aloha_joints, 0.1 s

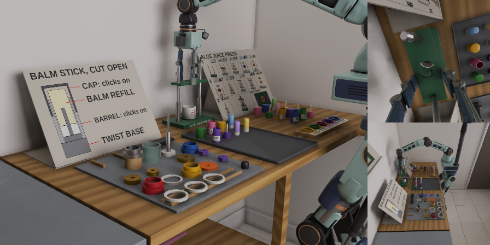R joints -24 59 -10 52 9 69 106, 659 224 183, 0 1 -100, -100 1 0, 55. Torso joints 384. Base. Camera -414 1447 441, 64 -72 -26, -75 -67 1
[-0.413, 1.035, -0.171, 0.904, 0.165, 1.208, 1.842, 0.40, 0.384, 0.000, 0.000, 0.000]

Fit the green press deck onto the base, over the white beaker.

[-0.414, 1.073, -0.169, 0.927, 0.170, 1.146, 1.839, 0.36, 0.384, 0.000, 0.000, 0.000]
